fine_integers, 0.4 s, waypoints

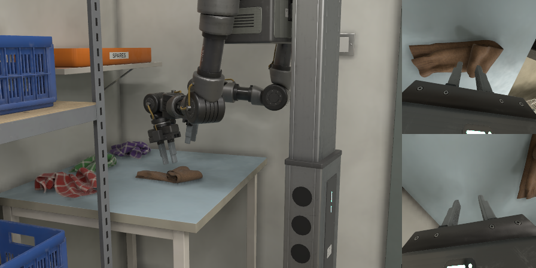R 425 -128 881, 17 3 -98, -16 99 0, 42. L 377 83 846, -25 2 -97, -97 7 25, 30. Base. Camera -557 1397 1236, 51 -84 -18, -85 -52 -1
42451,-12777,88115,-2339,29571,200,4242,37718,8328,84638,20174,-21597,-2793,3020,0,0,0

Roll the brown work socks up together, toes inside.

42411,-12750,88141,-2296,29449,233,4242,34184,8152,86536,20809,-23688,-351,3020,0,1,-9
